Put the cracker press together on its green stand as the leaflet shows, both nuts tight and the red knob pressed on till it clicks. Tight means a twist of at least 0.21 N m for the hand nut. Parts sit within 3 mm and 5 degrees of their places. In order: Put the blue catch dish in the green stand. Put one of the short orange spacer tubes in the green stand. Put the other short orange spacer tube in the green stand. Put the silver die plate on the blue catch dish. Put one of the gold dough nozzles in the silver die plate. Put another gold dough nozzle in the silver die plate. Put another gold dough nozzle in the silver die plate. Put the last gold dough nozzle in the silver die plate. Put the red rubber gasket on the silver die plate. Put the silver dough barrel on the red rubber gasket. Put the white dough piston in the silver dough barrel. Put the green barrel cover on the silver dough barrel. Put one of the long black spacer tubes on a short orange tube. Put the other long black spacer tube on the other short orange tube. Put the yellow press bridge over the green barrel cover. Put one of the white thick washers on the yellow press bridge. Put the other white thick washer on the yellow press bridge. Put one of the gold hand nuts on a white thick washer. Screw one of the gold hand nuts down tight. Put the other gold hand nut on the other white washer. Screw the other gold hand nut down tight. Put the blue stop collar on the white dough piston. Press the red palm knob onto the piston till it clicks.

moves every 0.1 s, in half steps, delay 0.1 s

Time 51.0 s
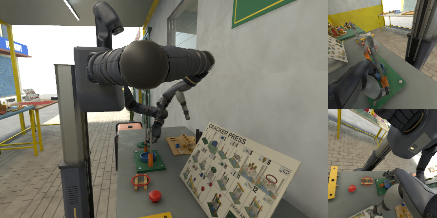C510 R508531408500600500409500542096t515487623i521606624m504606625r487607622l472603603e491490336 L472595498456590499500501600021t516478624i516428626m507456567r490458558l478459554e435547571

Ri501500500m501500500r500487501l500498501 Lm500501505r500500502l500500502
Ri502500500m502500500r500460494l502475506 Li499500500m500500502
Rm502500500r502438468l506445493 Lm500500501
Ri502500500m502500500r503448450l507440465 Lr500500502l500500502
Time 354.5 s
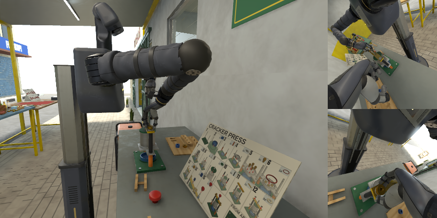C510 R482555457500600500422500562031t513524624i524570626m506568626r490541556l478542551e521482371 L469530553500600500509500600020t516478607i517428608m506457574r490460566l479461560e400493594

R500500504498392500500i500504500m501506500r500499505l501497505
R498500504498392500500l501498504
R498500500500392500500t501500500r500501504l500500503
R498500498500392500500m500499500l500500503
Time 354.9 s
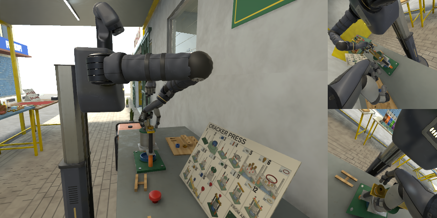C510 R482555457500600500403500477044t514518624i524576626m507577625r490540562l479539557e527486391 L470531553500600500509500600020t516478607i517428608m506457574r490460566l479461560e400493594

R498500498500392498500r500501503l500500502
R498500500500392498500r500500502
R500500500498392498500t500504501i500495500m500495500l500500501
R500500500498394498500i500494500
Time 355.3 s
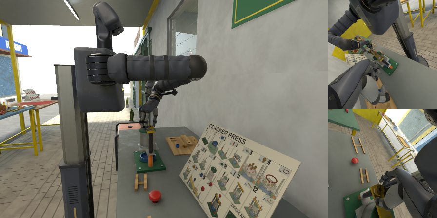C510 R482555457499600501451500413043t515518624i524576626m506576625r490540566l478539559e527486413 L469531553500600500509500600020t516478607i517428608m506457574r490460566l479461560e400493594

R500500498500394498500t500504500i500493500m500495500
R498500496500392498500t500505500i500493500m500495500
R498500496500400498500t500505500i500493500m500495500e493524533
R500500500500440500500i500493500m500495500e499538510
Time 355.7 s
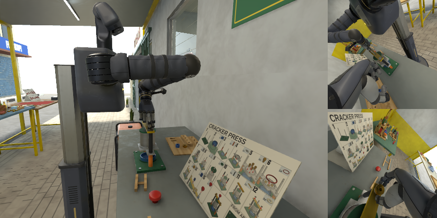C510 R482555456500600500521500402032t515523624i524569626m506570625r490540566l478539560e524484428 L469531553500600500509500600020t516478607i517428608m506457574r490460566l479461560e400493594

R500502500500480500500t500501500i500498499m500495500
Ri499498499m500495500
R500502502500508500500m500494500
R498502502500546500500t501509498i499493499m500498499r500500499l501500499e500466496
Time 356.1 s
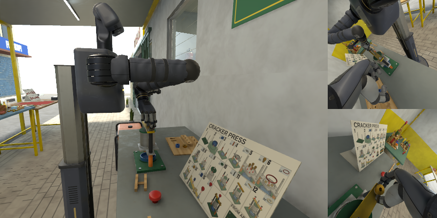C510 R482555456500600500547500412027t515524625i524567626m506564626r490540566l478539560e524488429 L470531553500600500509500600020t516478607i517428608m506457574r490460566l479461560e400493594

R500502502500588500500t501514497i499490498m500496497r500500497l501500497e504464480
R502500502500606500500t502520495i498486497m499494496
R502500502500610500500r500500497
R502500500500610500500t504518495i498487496m499493497r500500497l500500498
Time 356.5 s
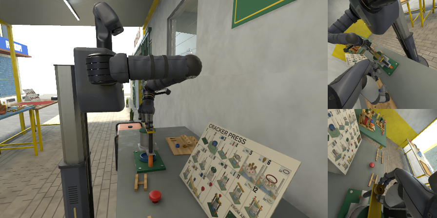C510 R482556457500600500484500401023t513527624i524566626m506564625r490540563l479539557e525484424 L469531553500600500509500600020t516478607i517428608m506457574r490460566l479461560e400493594

R502500500502608500500l501500498
R502500500502608500500t506518495r500500497l501501498
R502500498502608500500r500500497l500501498
R502500498502608502500e492502395
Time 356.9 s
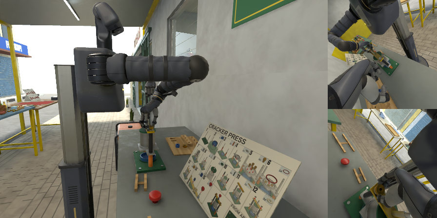C510 R482556457501600500417501444022t512527624i525565626m506563624r490540560l479540555e528487407 L469531553500600500509500600020t516478607i517428608m506457574r490460566l479461560e400493594

R502500496500608502500t507518495r500501497l500500498
R502500496500608500500
R503500494500608500500l500501498
R501500494502608500500
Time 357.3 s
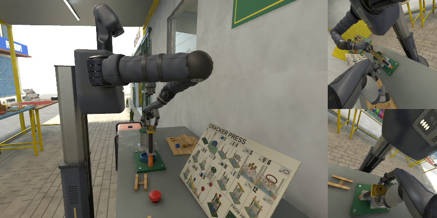C510 R483556458500600499403501522022t512527624i525565626m505563624r490541557l479540553e525487385 L469531553500600500509500600020t516478607i517428608m506457574r490460566l479461560e400494594

R501500494502602500500t507518495r499501499e465462424
R499500494502562500500
R497500494500522500500
R496500496500504500500t508517495i497487496r500502499
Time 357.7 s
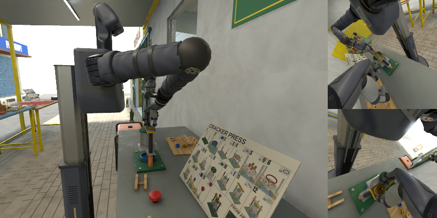C510 R483556457500600500431500572023t512527624i525565626m505564625r490542557l478541552e520481370 L469531553500600500509500600020t516478607i517428608m506457574r490460566l479461560e400493594

hold
Rt506513497i498490498m500495499r500501499
R497498494t501505499i500496499m500499500r500499500
Rt499500500i501500500m500501500
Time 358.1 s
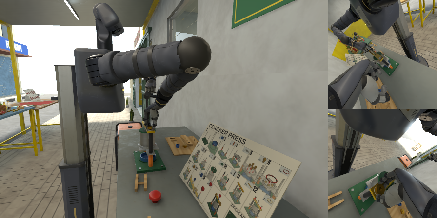C510 R483556457500600500432500573023t514527624i524566626m505563625r490543556l478541551e519481369 L470531553500600500509500600020t516478607i517428608m506457574r490460566l479461560e400493594

R496498496t499498500i500502500m500502500
R496498496498492500500t499497500i500503500m500503500
R498500496498454500500t500496500i500504500m500504500e514532523
R498502500500414500500t501492500i500509499m500510500r500500503l500499501
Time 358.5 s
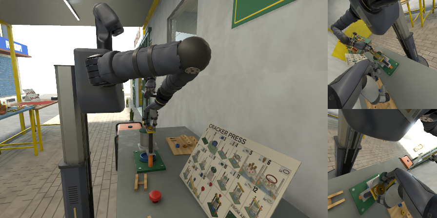C510 R483555457501600500427501568029t513524624i525569626m505567625r490542556l478541551e519481369 L469531553500600500509500600020t516478607i517428608m506457574r490460566l479461560e400493594

R498500502500396502500t502494500i499507499m501511499r500499504l501498506
R500498504500392500500m501508500r500499507
R500500504500392500500i499501500m501502500l500499503
R498500500498392500500t501500500r500499505l500500502
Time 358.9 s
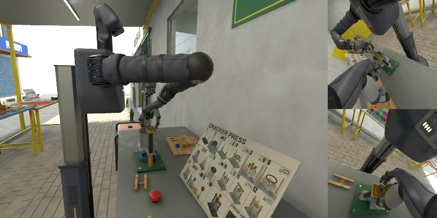C510 R482555457500600501400500497044t514518624i524576625m506578625r490541562l479539557e526488385 L470531553500600500509500600020t516478607i517428608m506457574r490460566l479461560e400494594

R496500498498392500500m500498500l500500502
R498500500500392498500t501505500i500495500m500496500l501500503
R500500500500392498500t500505500i500494500m500495500r500500501
R500500500498394498500t500505500i500494500e491484592
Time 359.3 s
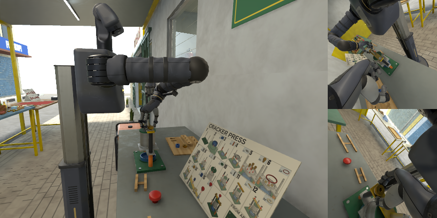C510 R482555457499600501435500424040t515520624i524574626m506575625r490540565l479539559e528488407 L469531553500600500509500600020t516478607i517428608m506457574r490460566l479461560e400494594

R498502498498394498500t500504500i500494500m500495500
R498502498500400498500t500504500i500494500m500495500
R500500498500438500500t500504500i500494500
R500502498500480500500t500504500i500499500m500495500
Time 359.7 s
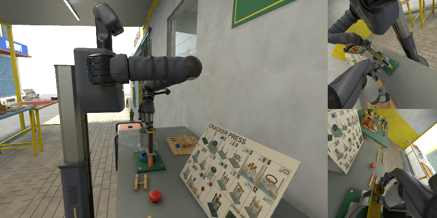C510 R482556457500600500504500400029t515525624i524568626m506568625r490540566l479539560e525486424 L469531553500600500509500600020t516478607i517428608m506457574r490460566l479461560e400493594

Rt500499500m500495500
R500502500500508500500
R500500500500546500500m500498500
R500500502500586500500t501514497i499492498m500495498r500500499l500500499
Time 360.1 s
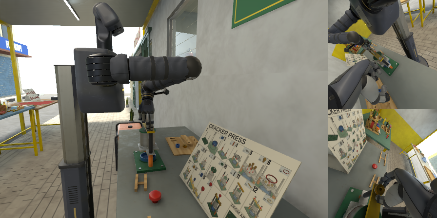C510 R482556457500600500501500400027t515524625i524567626m506565625r490540566l479539560e525486426 L469531553500600500509500600020t516478607i517428608m506457574r490460566l479461560e400493594

R502500502500604500500t503527492i498486496m499489495r500500497l500500497
R504500500500608500500t504536486i497480493m499485493
R502500498500608500500r500500497
R502500496502608500500t507533487i497480493r500500497l501501498e500498398
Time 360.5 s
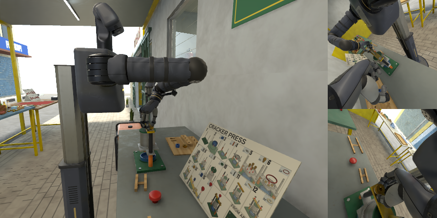C510 R482556457500600500430500429022t512528624i524566626m506562624r490540563l479539557e528488412 L469531553500600500509500600020t516478607i517428608m506457574r490460566l479461560e400493594

R502498496502608500500l501501498
R503500494500608500500t510531488r500500497l501501498
R503500494500606500500i497480493r500500497l500500498
R501498492502606500500t511532487l500500498
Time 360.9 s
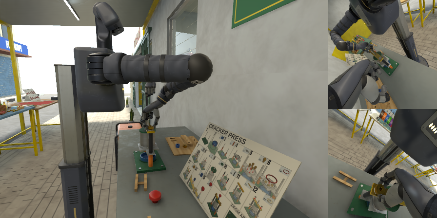C510 R482556458500600499400500503020t510529624i524566626m506562624r490540560l479540555e527488390 L469531553500600500509500600020t516478607i517428608m506457574r490460566l479461560e400492594

R499500492502606500500r500501497l500500498
R499500492502598500500
R497498492502562500500t511532487l500501498
R495498493500522500500
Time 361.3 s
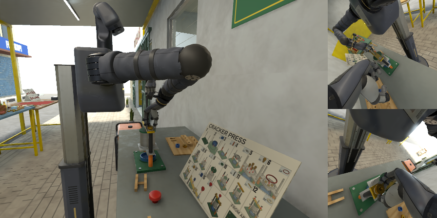C510 R483556457500600500428500570020t511529623i525566626m506562624r490541557l479540552e520485370 L470531553500600500509500600020t516478607i517428608m506457574r490460566l479461560e400492594

Rt512531487i496479492r499501499
hold
R493498493t509526491i497483495m500490496
Rt502511498i500493499m500497499r501500500
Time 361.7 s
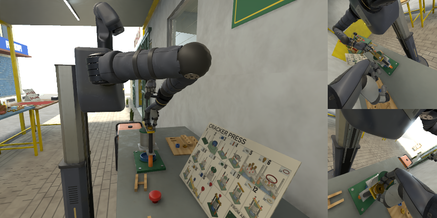C510 R484556458500600500432500573020t514528624i524567626m506561624r490542556l478541551e519485368 L470531553500600500509500600020t516478607i517428608m506457574r490460566l479461560e400492594

R493496493t498500500i501500500m500501500
Rt498498500i501501500m500502500
R493498493500494500500t499497499i500503499m500503499
R494500495500462500500t500497499i500504499m500504499
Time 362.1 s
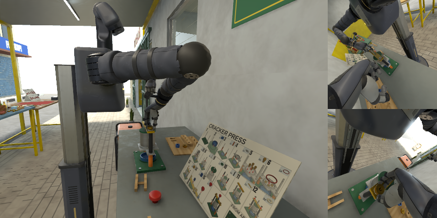C510 R483555457500600500431500573025t512526624i525568626m505564625r491542556l478541551e519484368 L470531553500600500509500600020t516478607i517428608m506457574r490460566l479461560e400492594

R496500496500424500500t502491500i499509500m501511500r500498503l500499501
R498500500500406500500i499506500m501512500r499499506l500498505
R500500504500404500500t502495501l500499504
R500500504500432500500m500503501r499500504l500499503
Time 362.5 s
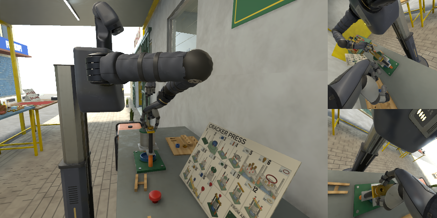C510 R482555457500600500403500526043t513518624i524576626m506576625r490540560l478540554e523488377 L469531553500600500509500600020t516478607i517428608m506457574r490460566l479461560e400492594

Rt501500500m500499501l500500502
Rt501500500r500500502
Rt501504500i500497500m500498500r500500503l501500504
Rt501505500i500495500m500494500r500500503
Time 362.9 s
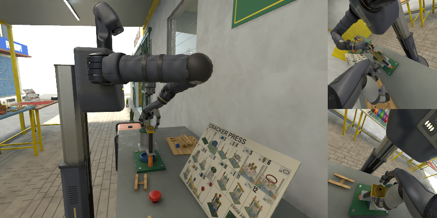C510 R482555457500600500400500505043t514518624i524576625m506576626r490540564l478540557e526489386 L469531553500600500509500600020t516478607i517428608m506457574r490460566l479461560e400492594

Ri500495500
Rt500504500i500495500m500495500
Rt500504500i500495500m500494500
Ri500495500m500494500
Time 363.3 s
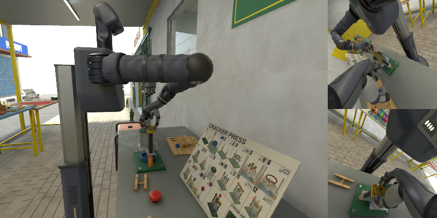C510 R482556457500600500400500505033t515523624i524570625m506571626r490540566l479539560e526489386 L469531553500600500509500600020t516478607i517428608m506457574r490460566l479461560e400492594

Rt500504500i500495500m500494500
Rt500499500i500495500m500494500
Rt501504499i500498499m500498499
Rt502517495i499492497m500493496r500500498l500500498
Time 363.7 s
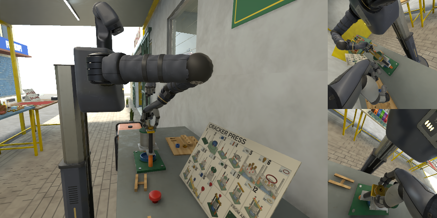C510 R482555457500600500400500505027t514523625i524565626m506565626r490540566l479539560e526489386 L469531553500600500509500600020t516478607i517428608m506457574r490460566l479461560e400492594

Rt503530490i498487495m500488494r500500497
Rt504534487i497484495m499485493l501500497
Rr500500497
Ri497483494m499484493r500500497l501500498
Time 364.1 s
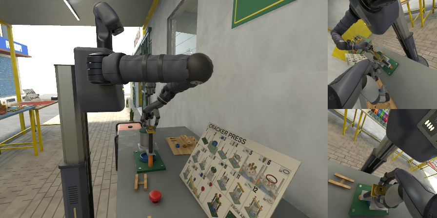C510 R483556457500600500400500505023t514527624i524565625m506564625r490540563l479539557e526489386 L469531553500600500509500600020t516478607i517428608m506457574r490460566l479461560e400492594

R498500498l500500498
Rr500500497l500500498
hold
Rr500501497l500501498
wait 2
Rr500501498l500501498
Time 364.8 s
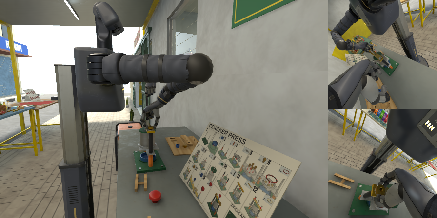C510 R482556457500600500400500505023t514527624i523565625m506564625r490541558l479541553e526489385 L469531553500600500509500600020t516478607i517428608m506457574r490460566l479461560e400492594

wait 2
R500500500500516500500r499501499l500501499
R500500498500538500500
R500500498500548500500
R500500498500550500500e484488456
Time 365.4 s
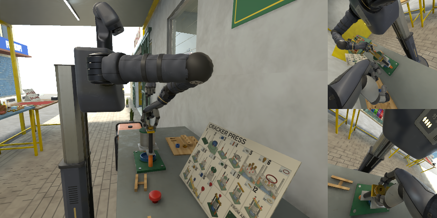C510 R483556457500600500402500519023t514527624i523565625m506564625r490542556l478542551e525488382 L470531553500600500509500600020t516478607i517428608m506457574r490460566l479461560e400492594

R500500498500550500500 Le502506500
R500500498500550500500
R500502498500550500500
R500500496500550500500
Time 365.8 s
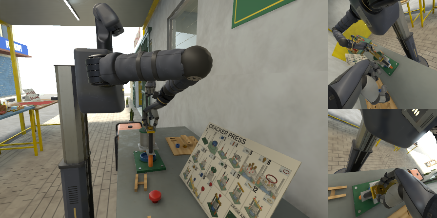C510 R483556457500600500413500550023t514527624i523565625m506564625r490542556l478542551e522485373 L469530553500600500509500600020t516478607i517428608m506457574r490460566l479461560e400493594

R498500498500534500500
hold
hold
hold
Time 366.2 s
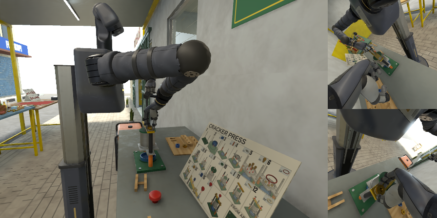C510 R483556457500600500431500573023t513527624i523565625m506564625r490542556l478542551e519483368 L469531553500600500509500600020t516478607i517428608m506457574r490460566l479461560e400493594

Rt506528490i498486495m500487494r500501500
R500498498t502512497i499494498m500494498
Rt500499500i500501500m500501500r500499500
R498498498500494498500t500498500i500502500m500501500r500499500
R500500498500460498500t500497500i500503500m500502500
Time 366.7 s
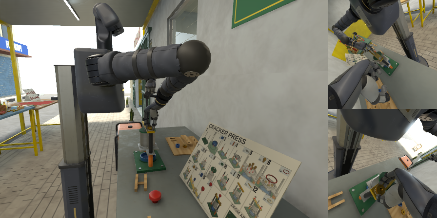C510 R483556457500600500431500573025t513526624i523566625m506565625r490542556l478542551e519483368 L469531553500600500509500600020t516478607i517428608m506457574r490460566l479461560e400493594

R500500500500424500500t500497500i500503500m500503500
R500500502500406502500t501492500i500509500m500509499r500499502l500498503
R500500502500406500500i500507500m500510499r500499506l500499503
R500500502500438500500t502496500m500507500r500500505l501498506
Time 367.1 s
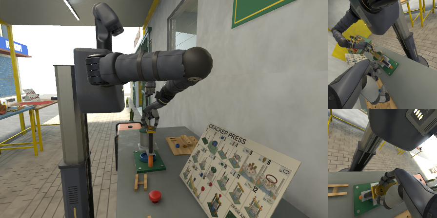C510 R482555457500600500405500532034t513522624i523571625m506570625r490541556l478542551e524487378 L469530553500600500509500600020t516478607i517428608m506457574r490460566l479461560e400493594

Rm500502500r500500504l501499503
R498500498498496500500r500500502
Rt500504500i500497500m501497500r500499505l501499504
Rt500505500i500496500m501496500
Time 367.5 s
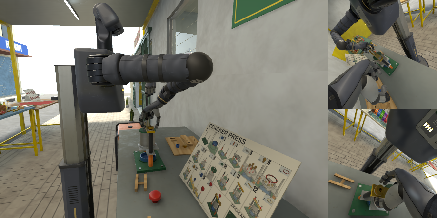C510 R482555457500600500400500505044t515518624i523576625m506576625r490541562l478540556e526488386 L469531553500600500509500600020t516478607i517428608m506457574r490460566l479461560e400493594

Ri500496500m500496500r500500503
Rt500504500i500496500m500496500l500500501
Ri500496500m500496500
Rt500503500i500496500m500496500
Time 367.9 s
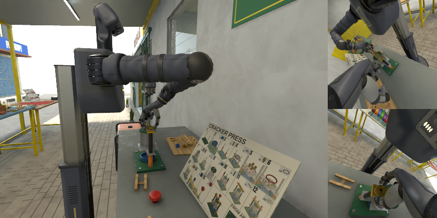C510 R482556457500600500400500505034t515522624i523571625m506572625r490540566l479539560e526488386 L469531553500600500509500600020t516478607i517428608m506457574r490460566l479461560e400493594

Rt500503500i500496500m500496500
Rt500498500i500496500m500496500
Ri500496500m500496500
Ri501500500m500496500
